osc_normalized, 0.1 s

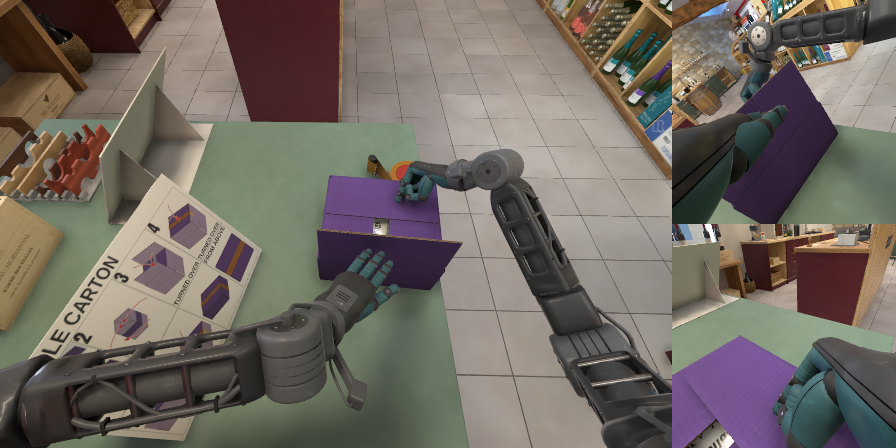R 551 -350 131, 1 58 -82, 99 -11 -7, 0, tips 21 44 80, 18 46 124, 6 44 75, -10 41 66. L 346 -126 174, 7 -12 -99, -53 84 -14, 30, tips 55 -104 74, 26 -144 97, 4 -154 102, -17 -145 97. Base. Head -25 58. Camera 223 -29 709, 48 -22 -85, -42 -91 0

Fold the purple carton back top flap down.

[0.000, 0.000, 0.000, 0.000, 0.000, 0.000, 1.00, 0.000, 0.000, 0.000, 0.000, 0.000, 0.000, 0.000, 0.000, 0.000, 0.000, 0.000, 0.000, 0.018, -0.062, 0.014, 0.017, 0.007, 0.068, 0.38, 0.000, 0.000, 0.000, 0.000, 0.000, 0.000, 0.000, 0.000, 0.000, 0.000, 0.000, 0.000, 0.000, 0.000, 0.000, 0.000, 0.000]
